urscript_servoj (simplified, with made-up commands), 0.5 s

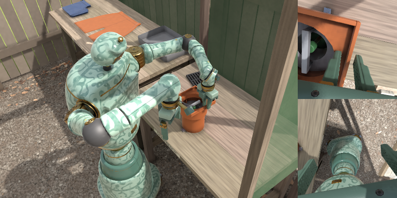R joints 134 31 -100 97 -98 117 -155, 442 -131 436, 0 0 -100, 0 -100 0, 110. L joints 96 54 -92 108 122 -106 -32, 466 258 211, 0 0 -100, 87 -50 0, 22. Torso joints 321. Base. Camera 766 -787 1250, -40 63 -67, 89 45 -10
right: servoj([2.3371, 0.5450, -1.7484, 1.6989, -1.7052, 2.0476, -2.6977])
right: rq_move(0)
left: servoj([1.6837, 0.9369, -1.6103, 1.8928, 2.1236, -1.8432, -0.5564])
left: rq_move(203)
set_torso([0.321])
set_base([0.000, 0.000, 0.0000])

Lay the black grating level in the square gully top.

right: servoj([2.3371, 0.5424, -1.7477, 1.6982, -1.7050, 2.0480, -2.6960])
left: servoj([1.7917, 1.0267, -1.6134, 1.9335, 2.2490, -1.9295, -0.4684])
left: rq_move(147)
set_base([0.000, 0.000, 0.0001])
